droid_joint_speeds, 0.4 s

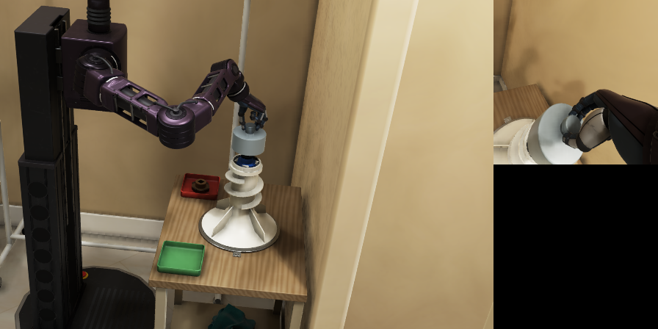R joints 81 41 -73 116 -120 80 -128, 503 -64 365, 0 0 -100, 93 36 0, 24, tips 12 21 104, 21 57 105, 5 57 105, -8 34 48, -18 35 43. Torso joints 724. Base. Camera 472 -1764 1208, 2 87 -50, 99 4 10

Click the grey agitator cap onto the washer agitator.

[-0.01, 0.02, -0.08, 0.01, -0.05, -0.07, 0.03, 0.90, 0.003, 0.027, -0.018, -0.003, -0.016, -0.008, -0.001, -0.014, -0.008, -0.002, 0.002, 0.001, 0.000, 0.000, 0.000, 0.003, 0.000, 0.000, 0.000]
